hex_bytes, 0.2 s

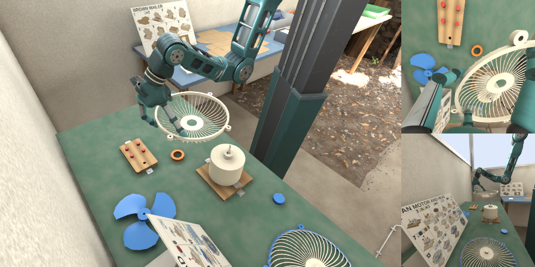R -107 479 546, 10 99 3, 95 -10 31, 138, tips 0 -13 154, 96 55 138, -94 54 140. Base. Camera 1479, 3 69 72, 100 -5 0

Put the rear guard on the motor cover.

8008008008008008000008008008008008008008008008007597F7972
